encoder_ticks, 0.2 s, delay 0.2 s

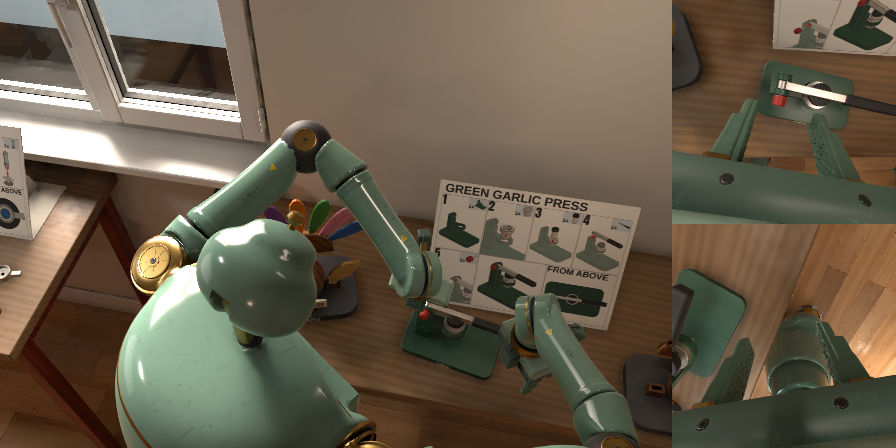R joints 105 46 -114 106 -113 86 -125, 452 -228 178, 1 0 -100, -37 -93 0, 60. L joints 115 1 -112 104 113 -94 155, 426 -10 240, 38 17 -91, 41 -91 0, 50. Torso joints 401. Base. Camera -146 -422 1350, 40 47 -79, 73 -68 -3
3242,2569,750,3258,767,3021,631,60,3356,2062,777,3235,3335,974,3810,50,401,0,0,2048

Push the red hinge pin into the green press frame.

3242,2569,750,3259,766,3021,632,60,3375,2063,786,3234,3362,965,3805,50,401,0,0,2048
